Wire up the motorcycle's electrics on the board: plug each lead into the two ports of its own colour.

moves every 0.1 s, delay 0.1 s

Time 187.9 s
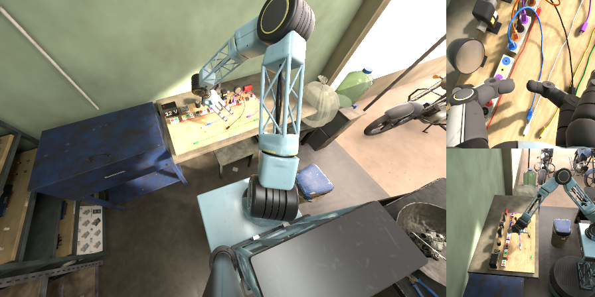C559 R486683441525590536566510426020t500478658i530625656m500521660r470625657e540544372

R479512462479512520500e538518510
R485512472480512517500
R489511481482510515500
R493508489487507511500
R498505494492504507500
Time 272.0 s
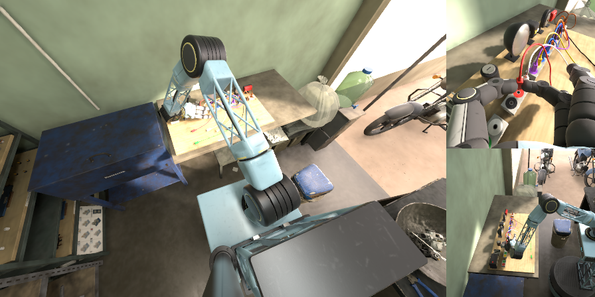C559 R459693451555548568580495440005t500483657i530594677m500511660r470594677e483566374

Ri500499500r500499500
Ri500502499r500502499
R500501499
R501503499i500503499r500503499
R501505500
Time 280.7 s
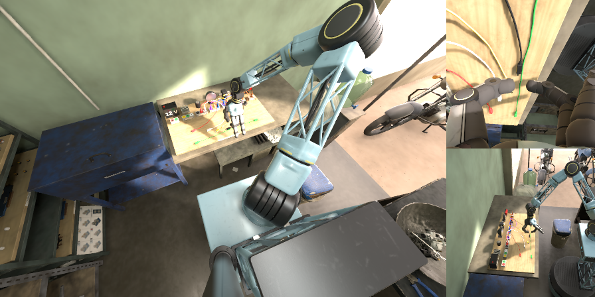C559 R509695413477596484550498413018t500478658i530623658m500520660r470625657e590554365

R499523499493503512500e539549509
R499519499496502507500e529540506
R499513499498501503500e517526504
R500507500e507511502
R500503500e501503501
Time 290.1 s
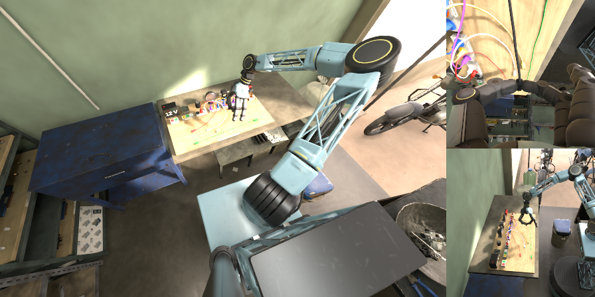C559 R510667425461590479547499412005t500482656i530595676m500511660r470596676e608564359

R465454513514496489500e463464499
R459461513518494486500e459468503
R457470514520494483500e455474508
R457482515521494481500e451483515
R455491515521493481500e450495522
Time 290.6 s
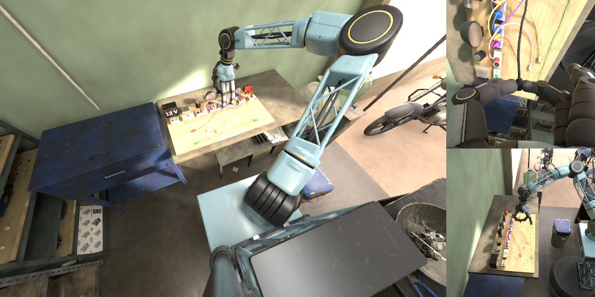C559 R489643434487599506556512418005t500482656i530594676m500511660r470595676e584547362

R457502514519494481500e451506528
R462510514517495481500e450514531
R465518512516495482500e448514528
R469524510514495483500e445508521
R473527508513496484500e443507516
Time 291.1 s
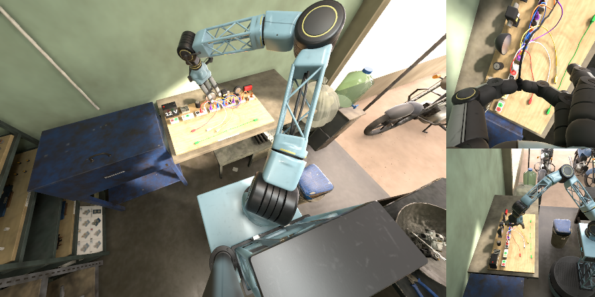C559 R471646441516593534569514429005t500482656i530594676m500511660r470595676e563551374

R476532508513496484500e443511515
R479539507512496484500e443518516
R481543506512497484500e441525516
R483551506512498483500e439534516
R485557505511497482500e438542516
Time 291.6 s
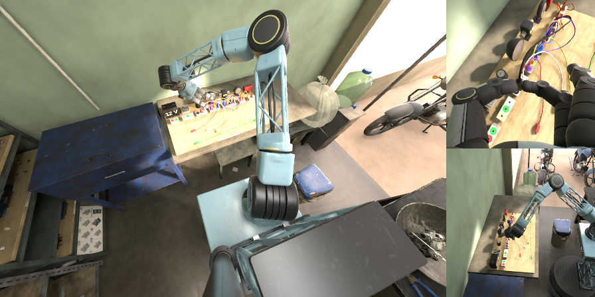C559 R458663446538575554577507437005t500482656i530594676m500511660r470595676e532559384

R489557502510498483500e443544513
R494552501509498486500e453543510
R498540500507499490500
R500526500504499494500
R500513499502499497500t500515492r500499500
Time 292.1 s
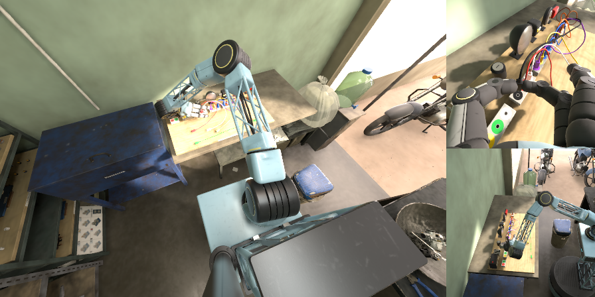C559 R454689448553552567579496439005t500482656i530594676m500511660r470595676e506581390

Rt500512494i500497501m500478485r500497501
R501502499t500509496i500494502m500482488r500494503
Rt500506498i500496502m500487492r500496502
Ri500499500r500499500
Ri500503499r500503499
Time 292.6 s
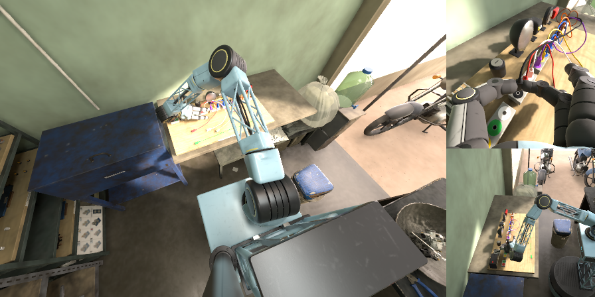C559 R453692448554549568580495440006t500482657i530590678m500511660r470590678e503583390

R500501500
R500502500
R500504500
R500505500
R500505500i500502499r500501499
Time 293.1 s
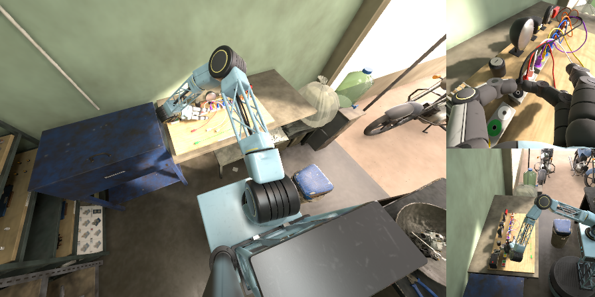C559 R453694448554550568580495440006t500482657i530593677m500511660r470593677e503584390

R500504500
R500504500
R500504500
R500504500
R500503500
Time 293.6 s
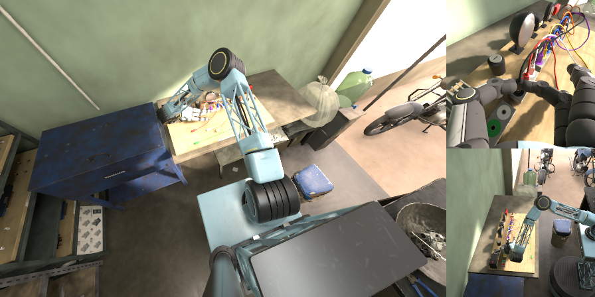C559 R453696448554550568580495440006t500482657i530594676m500511660r470594676e502586391

R501503500
R501503501
R501503501t500507496m500486491
R500500500t500510495m500482488
Rm500481487
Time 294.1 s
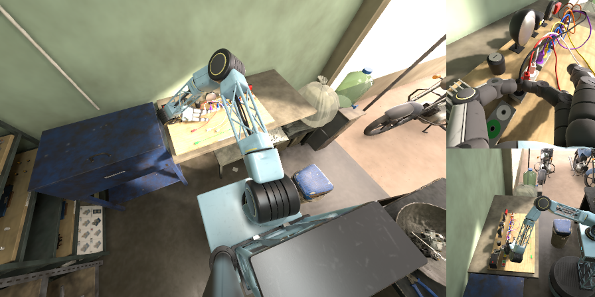C559 R453697448554549568580495440006t500482657i530594676m500511660r470594676e502587391

Rt500512494m500480487
hold
hold
hold
R501502500t500509496i500498501m500483489r500498501
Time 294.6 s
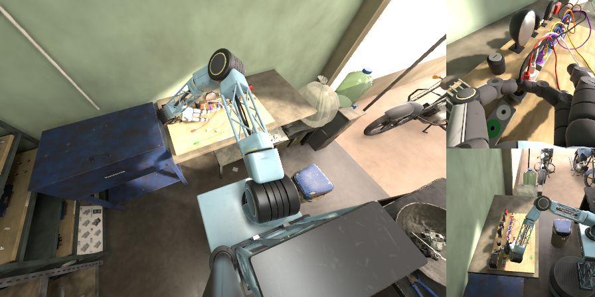C559 R453697448554550568580495440006t500482657i530594676m500511660r470594676e502587391

R501504500t500508497m500485491r500499501
Ri500499500m500484490
Rt500511495i500501500m500481488r500501500
Rt500512494m500478486
Rt500514493m500476484
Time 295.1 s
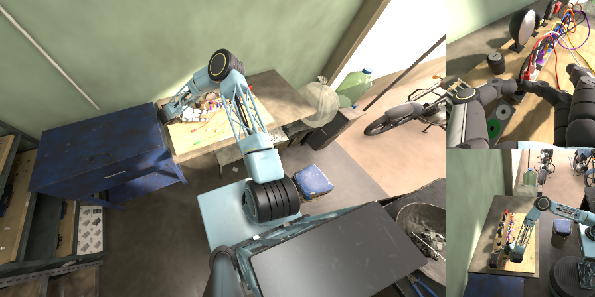C559 R453698448554550568580495440006t500482657i530594676m500511660r470594677e502587391

R500503501t500517491m500472480
R500504501t500518490m500471478
R501506500
R501508500
R501510500
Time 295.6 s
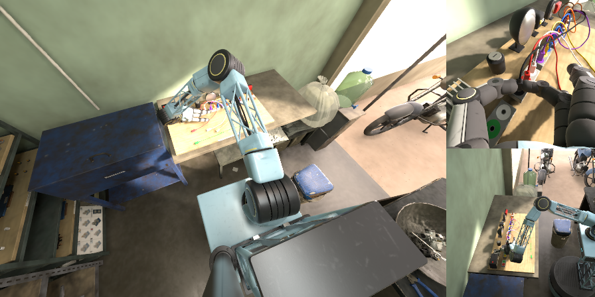C559 R453698449554549568580496440005t500483657i530595677m500511660r470594677e502587391

R501511500
R501509501m500471480
R501511501
R501513501
R501515501
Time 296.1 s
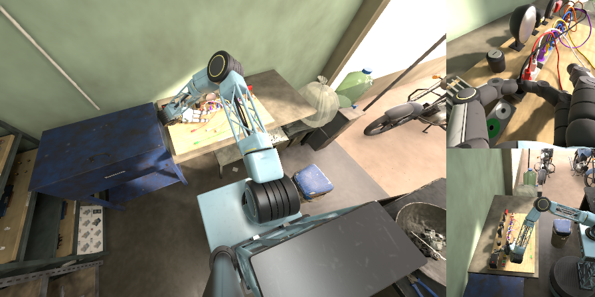C559 R453700449554549568580495440005t500483656i530595677m500512660r470594677e501589392

R502517501499501500500
R501501501
hold
hold
R501502501501500500500
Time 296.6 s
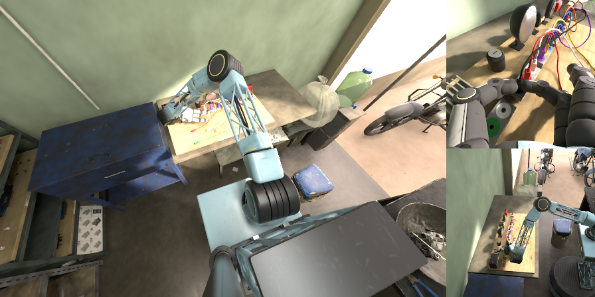C559 R453699448554550568580494440005t500483657i530595677m500511660r470594677e501588391

hold
hold
R502500502500501500500
R502499502r500501499
Rt500513493i500508496m500478485r500508496
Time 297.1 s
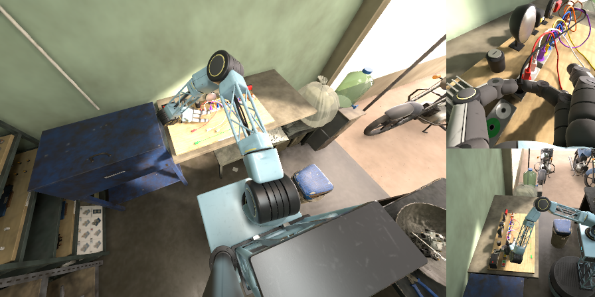C559 R453699448555550567579495440005t500483657i530595677m500511660r470594677e501588391

Rt500504498i500517491m500494495r500519490
Rt500497501i500528482m500506500r500521488
Rt500496501m500507500r500516489
Ri500512491m500507501r500511491
R501500500t500497501i500506495r500511491
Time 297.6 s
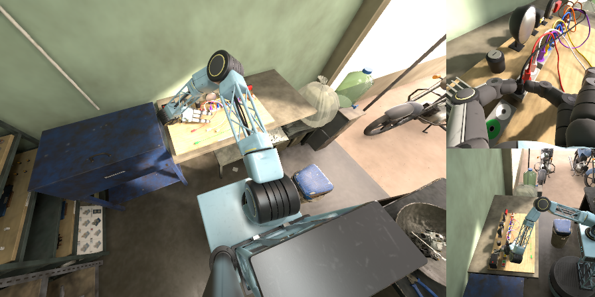C559 R453699448555549567579495439013t500480657i530621660m500517660r470615665e501588391

Rm500501500
Rt500500501
R499497499
R499493498t500499500m500501500
R498487496
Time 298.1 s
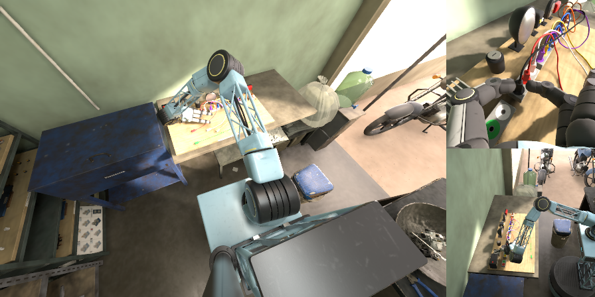C559 R453698448555549568579495439017t500479658i530623658m500519660r470625656e501588391

R498480494499500501500
R498470492497501505500t500499500m500501500
R501462491494503509500t500499500e528469496
R508458487491505514500e545463495
R515460482488506519500e556458491
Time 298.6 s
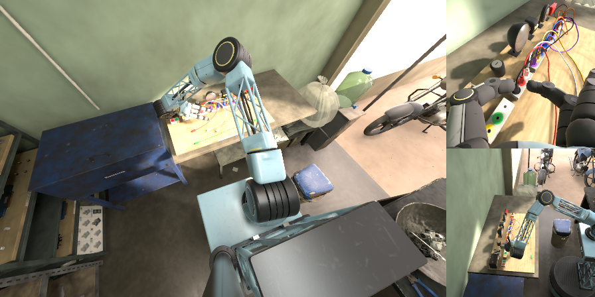C559 R453684444551558563578499438020t500478658i530623658m500520660r470625657e508577389

R521470476486508521500e556452483
R525483470484509522500e550448475
R528499465483510523500e546451471
R531512462481512523500e544458471
R531522463480513523500e541470476
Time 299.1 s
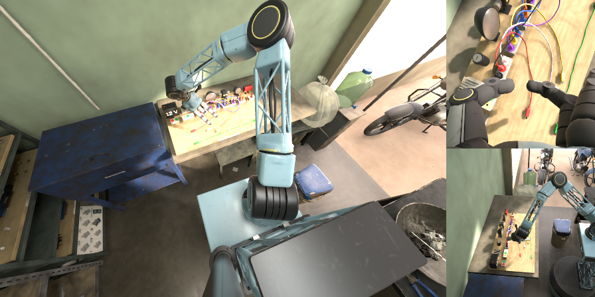C559 R465675428529588537565510425020t500477658i530623658m500520660r470625657e534551378

R528528467479513522500e539483483
R523527474480512520500e543502496
R518523482482510517500e549519508
R512517490486507512500
R506510495490505508500
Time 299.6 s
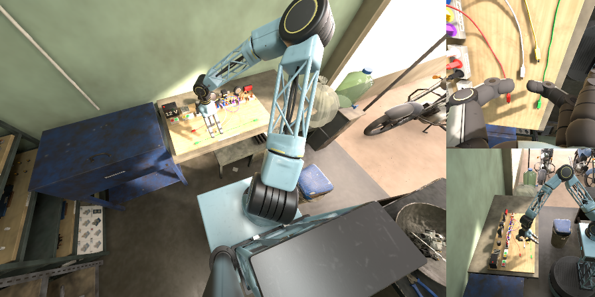C559 R477689412500600502545502411020t500477658i530623658m500520660r470625657e556546372

R501505498494503505500
R501502500498501502500
hold
hold
R499502500498500503500
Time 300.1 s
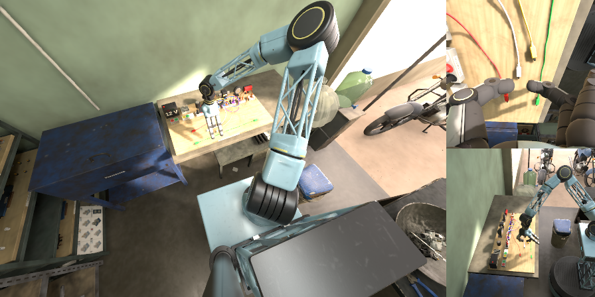C559 R477691411494600496542499409020t500477658i530623658m500520660r470625657e564551374

R499505500497500507500
R499511500494499512500
R497517499492499517500
R498524500491499518500e546552512
R498527500492499517500e537549510
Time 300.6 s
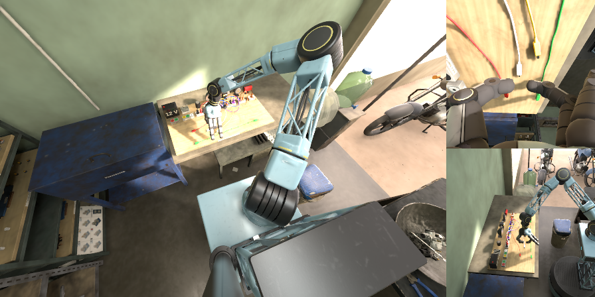C559 R476696411475596486543498410020t500477658i530623658m500520660r470625657e577563378

R497526499494500513500e528545508
R499522499497500507500e519536506
R500516500499500503500e510521504
R499511500
R500507500
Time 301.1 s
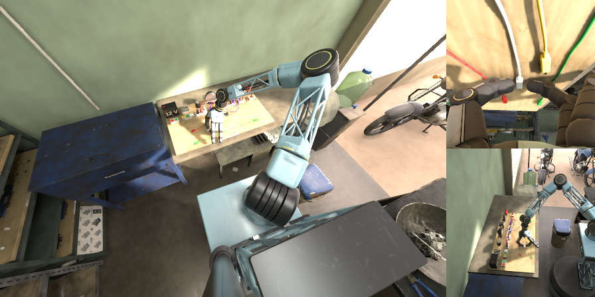C559 R474708410460589479544498410020t500477658i530623658m500520660r470625657e590584382

R501505499
hold
R501505500
Rt500499502
hold
Rt500500502m500499501
Rt500504502m500496501
Rt500504501
hold
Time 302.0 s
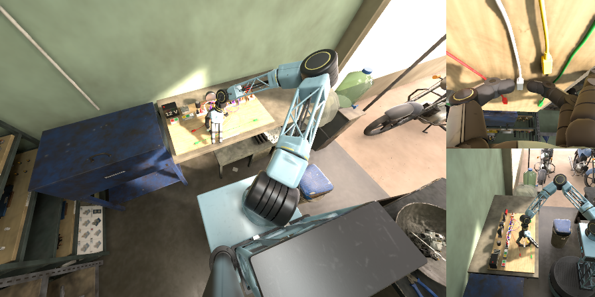C559 R474708411460589479544499410019t500478657i530623658m500521660r470625657e589584382

Rm500495500
Rt500503501m500495500
Rm500495500
Rt500503501m500495500
Rt500503501m500495501
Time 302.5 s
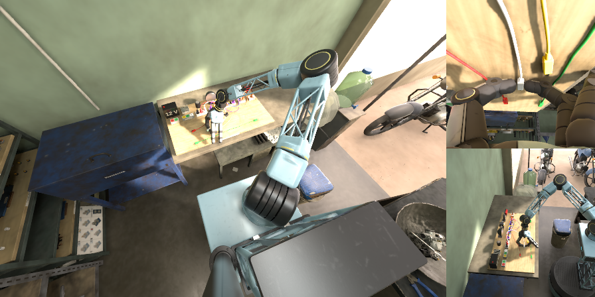C559 R474708411460589479544499410012t500480657i530623658m500515660r470625657e590584382

Rm500499500
Rt500499501
R501506498t500506497i500499500m500489494r500497502
Rt500512493i500496503m500479486r500494505
Rt500517490i500492506m500473481r500492506
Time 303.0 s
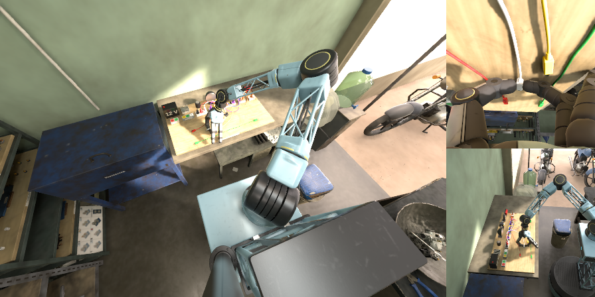C559 R474708411460589479544499410008t500481656i530622659m500512659r470623658e589584382

R501504498i500491507m500475482r500492506
R500500499t500517492i500491507m500474483r500492506
R500495500i500491507m500474482r500492505
R499488501i500492506r500492505
R499483501i500493505m500473481r500492505
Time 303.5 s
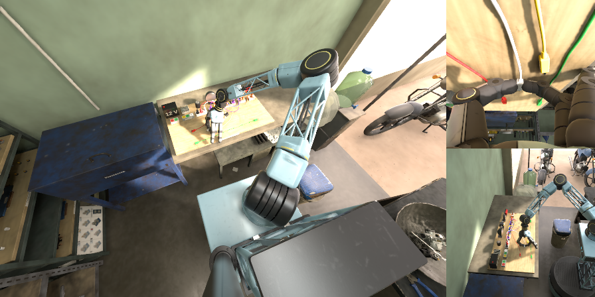C559 R475706410461589478544497410005t500483656i530612667m500512659r470610668e590583382

R500484500r500492505
R500488500t500514492m500474482r500492505
R500494500t500511494i500499500m500479486r500492504
Rt500508496i500498501m500484490r500491504
Rt500507497i500501500m500485492r500491504
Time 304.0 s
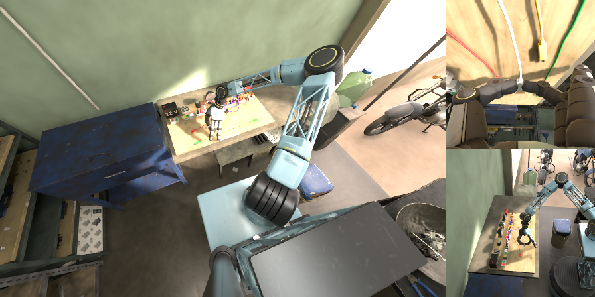C559 R475701410460589479544498410005t500483656i530604673m500512659r470600674e591580380

Rt500509496i500504497m500483489
R500499500t500512494i500506496m500479486r500498501
R499496500503499499500t500514492i500502499m500476483
R498491501506498496500t500515491i500497501m500474481r500501500
R494484503511497492500t500516491i500497501m500472480e478468495
